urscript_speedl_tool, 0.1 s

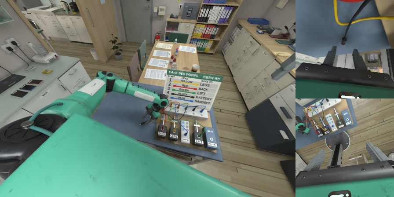R 380 157 173, 0 100 0, 91 0 -41, 110. L -18 691 331, -56 76 -32, 50 1 -87, 44. Base. Head 24 52. Camera 745, 0 79 61, 100 0 0

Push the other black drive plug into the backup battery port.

speedl(in_tool([0.000, 0.000, 0.000, 0.00, 0.00, 0.00]), a=5) # right
rq_move(0) # right
speedl(in_tool([0.000, -0.004, 0.012, -0.05, 0.01, -0.06]), a=5) # left
rq_move(198) # left
set_base([0.000, 0.000, 0.00])
set_head([0.00, 0.00])
